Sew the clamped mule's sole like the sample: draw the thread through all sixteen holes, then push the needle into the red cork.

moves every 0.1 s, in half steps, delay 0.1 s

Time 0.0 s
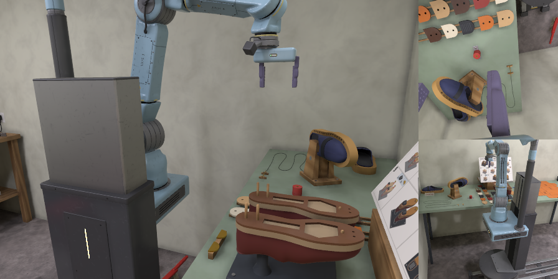C514 R538518441499600500407499538072e463459472

hold
B505500500
B517500500
B533500500
B545500499
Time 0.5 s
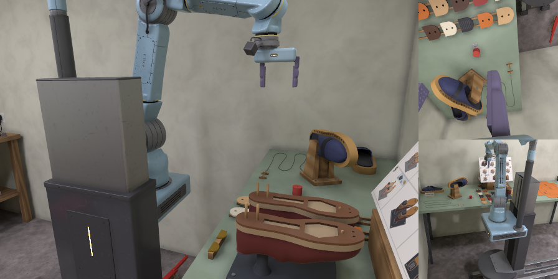C514 R540518447499600501407499538072e465459478

B549500499
B545500500
B535500500
hold
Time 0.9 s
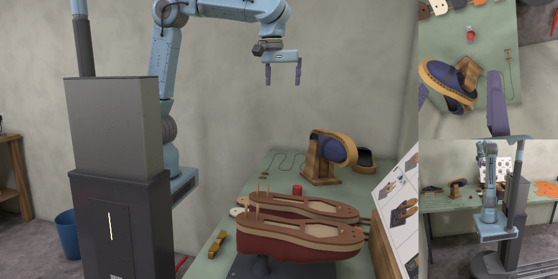C514 R548518466499600500407499538072e472459496

hold
hold
hold
hold
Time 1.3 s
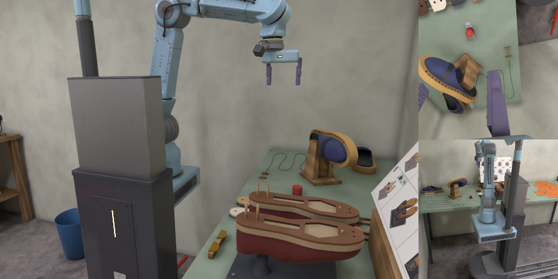C514 R548518465499600500407499538072e473459496

hold
R503508508500512500500
R507518518500526500500
R510528529500540500500
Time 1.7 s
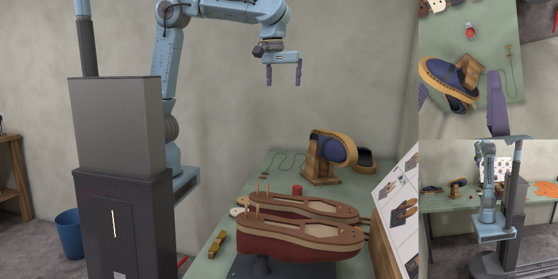C514 R548519466499600500410499544072e473459496

R512534535500554500500
R513540541500564500500
R517544545500570498500
R517546547500572498500
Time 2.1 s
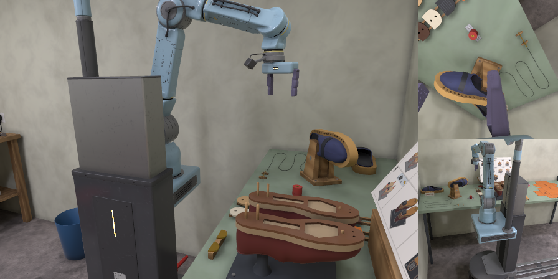C514 R551529476500600500441500581072e475459498

R517548549502574500500
R517548547502574500500
R519548547500576500500
R517550551500578500500
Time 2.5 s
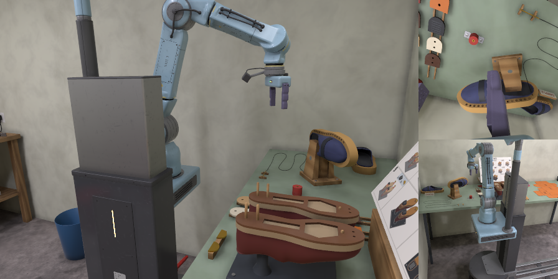C514 R555539486500600500494500600072e479460500

R517550549500576500500
R519550549500578500500
R519552549500578500500
R517552547502578500500e536512508
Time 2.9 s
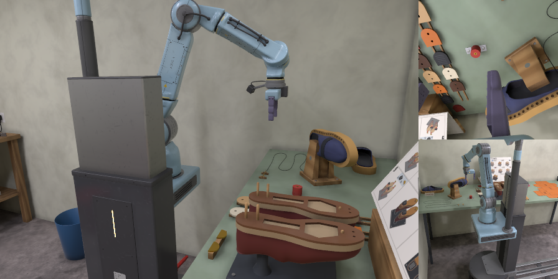C514 R559550497500600500549500587072e486462502

R517556547502578500500e537514510
R517558547500580500500e541516519
R517564549500582500500
R517570547500582500500
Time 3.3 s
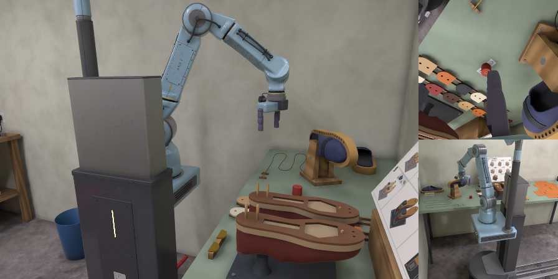C514 R562563508500600500590500544072e495466506

R517578543502580500500
R515590543502582500500
R512600533500572500500
R507606518500556500500
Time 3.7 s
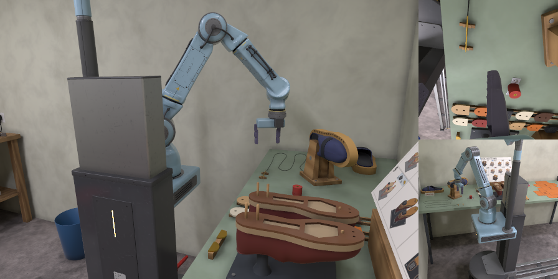C514 R565580516500600500600500493072e505471512

R504596506500538498500
R500582502500526500500e552540507
R498560500500518500500
R500538498502510500500
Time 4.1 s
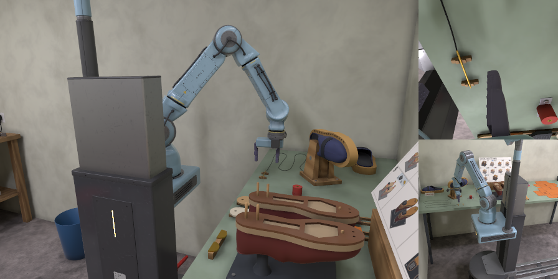C514 R566601517500600499594500465072e520482518

R500520500502506500500
hold
hold
hold
hold
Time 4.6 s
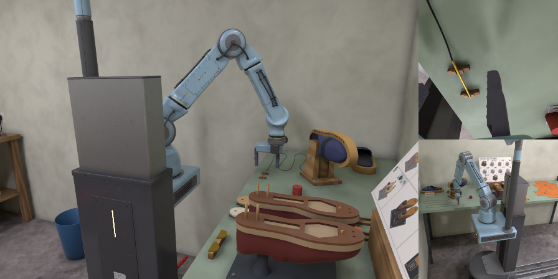C514 R566603517500600500593500462072e521483518

R492504499500500500478
R482506497500500500460
R476506497500500500460
R472508496500500500460
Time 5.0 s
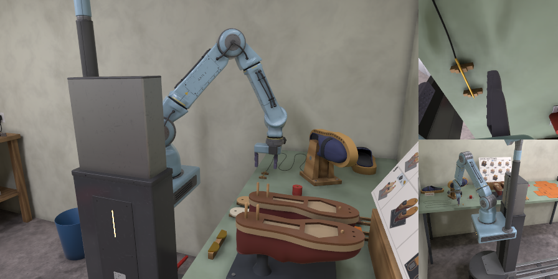C514 R563604517500600500593500462059e521483518

R466512496500500500462
R466512496
R476514498
R486518501
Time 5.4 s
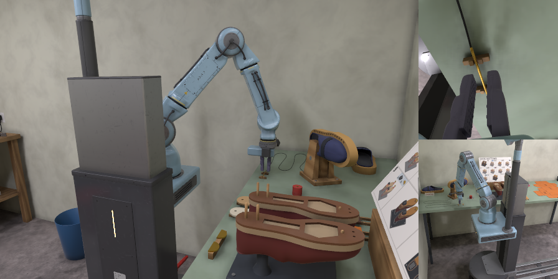C514 R556607516500600500593500462014e520482517

R492518501
R496512502
R500508504
R500506504
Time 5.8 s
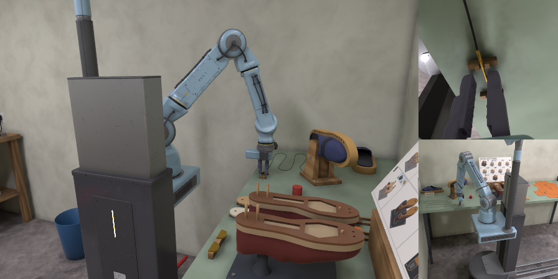C514 R555610516500600500593500462014e522483517

hold
hold
R500500500500500500486
hold
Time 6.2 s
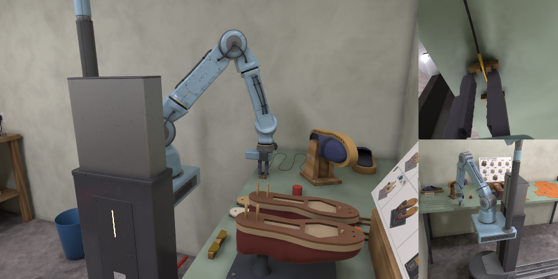C514 R555610517500600500593500462013e522484517

hold
hold
hold
hold
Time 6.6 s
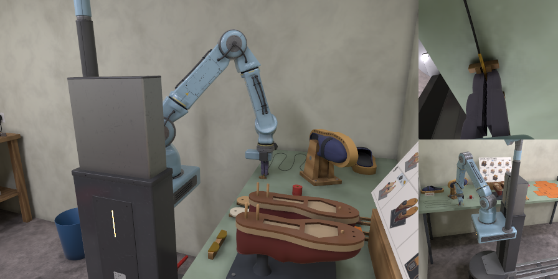C514 R555610517500600500593500462002e522484517

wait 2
R500496500
R500484500e500484500
R500468500e500466500
R500454500e498454500
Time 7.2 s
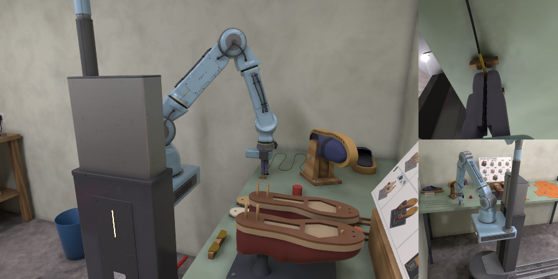C514 R555606517500600500593500462001e522480517

R500446500e492450501
R500452500e496454502
R500458500e500458500
R500460500e502458500
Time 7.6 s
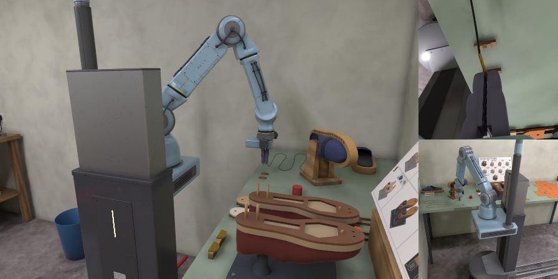C514 R555597517500600500593500462001e521472518

R500460500e502460500
R500468500e506466500
R500484500e510478499
Re506494498
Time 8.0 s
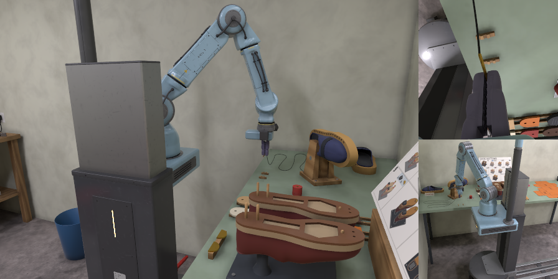C514 R555589517500600500593500462001e522463518

hold
hold
hold
hold
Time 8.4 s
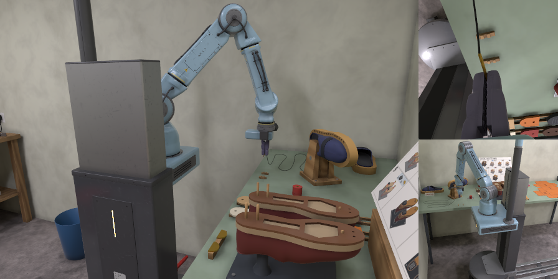C514 R555589517500600500593500462001e522463517

R504494498500490500500
R508490499500480502500
R512486497500468502500
R514482495500456504500
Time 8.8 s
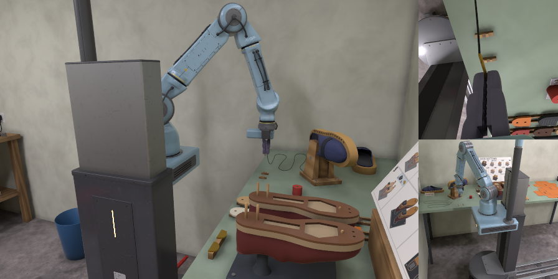C514 R556588517499600500596501472001e522463517

R518476493500442506500
R524470494500432506500
R527468492500428506500
R527468492498426508500e498496472
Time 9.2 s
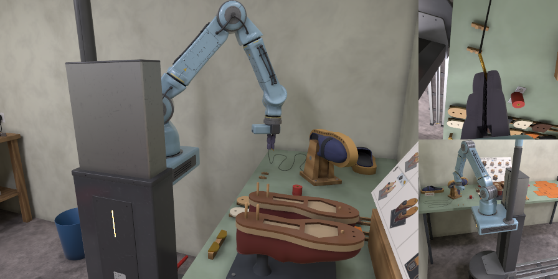C514 R560582515495600499598505518001e521461512

R527468492496426508500
R527468492496424506500
R524470494496424506500
R525468492494424506500
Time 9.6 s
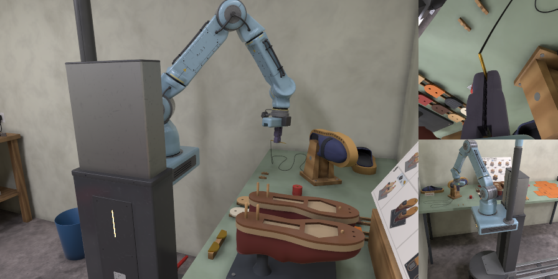C514 R567574513492599492567511573001e520460507

R525468492494426504500
R527468492494424502500
R532474494494428502500e499498486
R540478497494436502500e505504486
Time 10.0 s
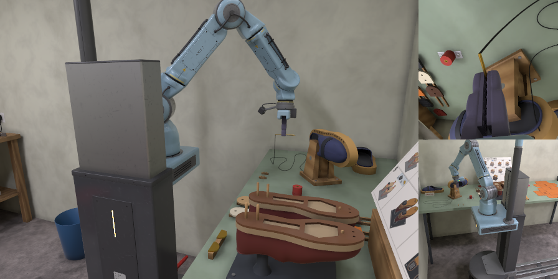C514 R573568512497599484519516597001e519459505

R548486501496450502500
R552496503498464500500
R544502505500476498500
R528502504500488500500
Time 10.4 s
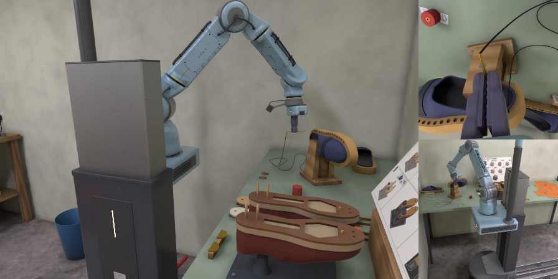C514 R583566512501598482489518598001e523463504

R514500503500494500500
hold
hold
hold
hold
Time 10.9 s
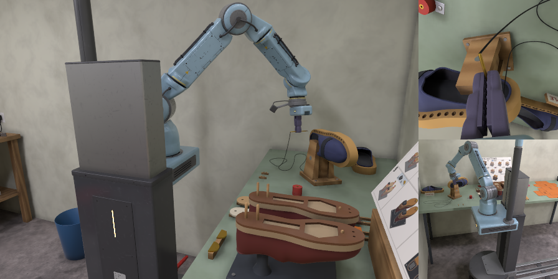C514 R585566512502598482487518598001e524464504

R512500497
R524502494
R524502496
R516500501
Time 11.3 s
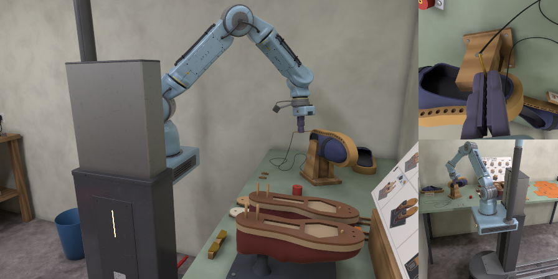C514 R588567512501598482487518598001e525465503

R512500503
R512502501
R508500501
hold
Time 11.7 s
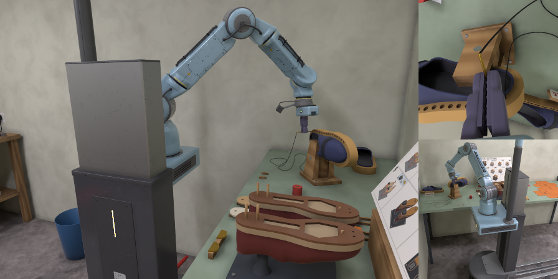C514 R591567512501598482487518598001e527467504

hold
hold
R514500501
R528500504
R536500504
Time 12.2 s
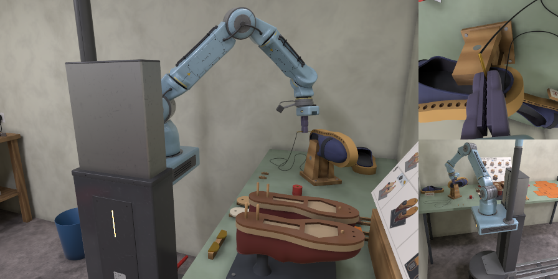C514 R592567512502598482487518598001e528468504

R532500504
R522500503
R512500503
hold
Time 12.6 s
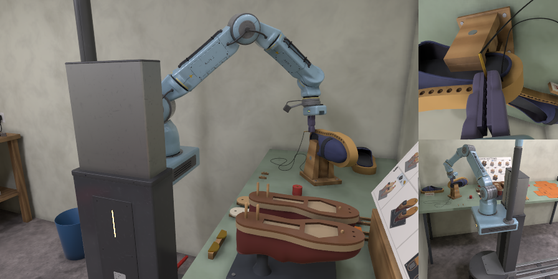C514 R599567513501598482487518598001e532472505

R500500500500500500510
R500500500500500500506
hold
hold
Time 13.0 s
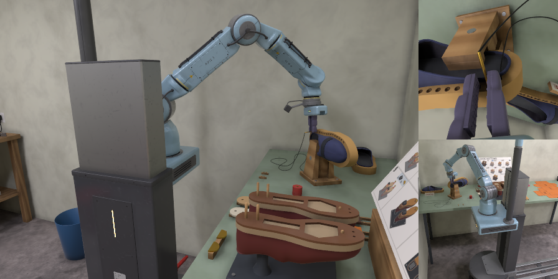C514 R599567513501598482487518598012e532472505

R498496500
R494478502502500496500
R496462504507500490500
R520466505513500489500
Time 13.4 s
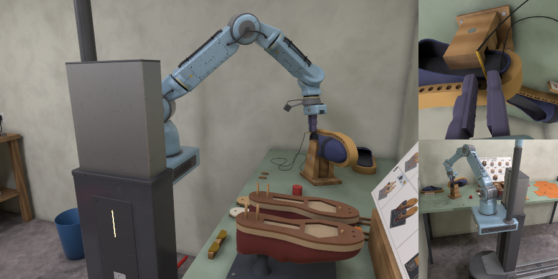C514 R599564513504599484487517598012e529469504

R548484507517500491500
R563502510518500497500e532540474
R560508510516500499500e538548474
R536524504512498501500
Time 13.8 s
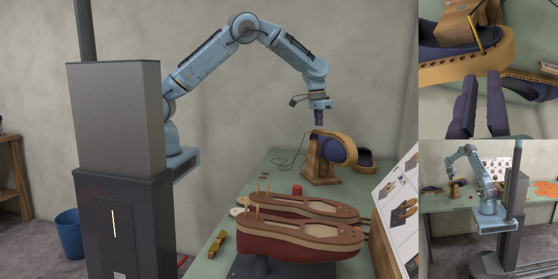C514 R609561515508600496488505599012e534475499

R506536500508498501500
R496526500
R498510500502500500500
hold
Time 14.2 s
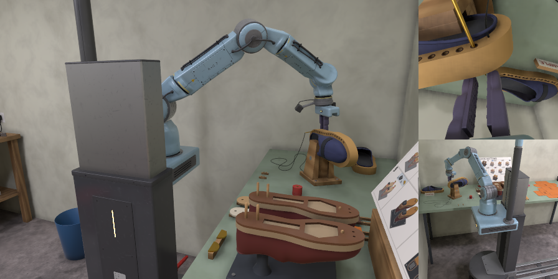C514 R611566516508600501487500599012e536478497

hold
R498500496
R498500494500500500488
hold
